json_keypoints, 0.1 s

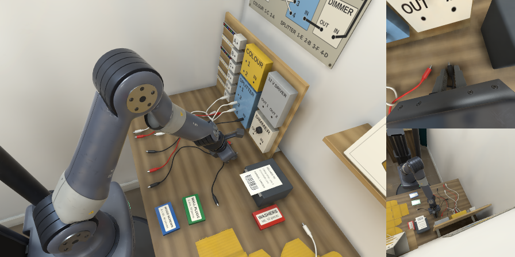R 583 139 16, 57 5 -82, 9 -100 0, 20. Base. Camera 267 -258 719, 24 61 -76, 94 -33 2
{"arm": {"points": [514.3, 133.2, 114.4, 581.2, 158.9, 16.0, 584.7, 118.6, 16.2]}, "base": [0.0, 0.0, 0.000]}

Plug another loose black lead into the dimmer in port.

{"arm": {"points": [514.1, 134.0, 114.0, 581.1, 159.7, 15.7, 584.6, 119.4, 15.9]}, "base": [0.0, -0.1, 0.000]}
